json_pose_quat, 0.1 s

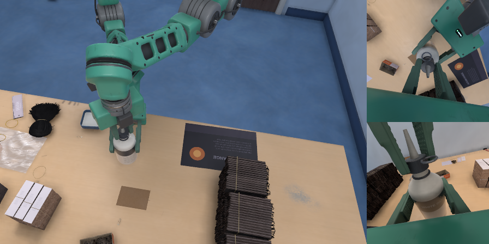R 600 34 137, 95 25 -16, 25 -97 0, 58. L 580 29 193, 0 0 -100, -70 71 0, 28. Base. Camera 916 210 795, -57 -5 -82, -20 98 8
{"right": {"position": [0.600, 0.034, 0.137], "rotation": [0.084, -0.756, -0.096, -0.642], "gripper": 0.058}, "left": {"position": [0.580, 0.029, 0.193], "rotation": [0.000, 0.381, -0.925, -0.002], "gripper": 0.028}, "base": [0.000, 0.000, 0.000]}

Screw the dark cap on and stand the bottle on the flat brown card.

{"right": {"position": [0.600, 0.034, 0.138], "gripper": 0.049}, "left": {"gripper": 0.000}}
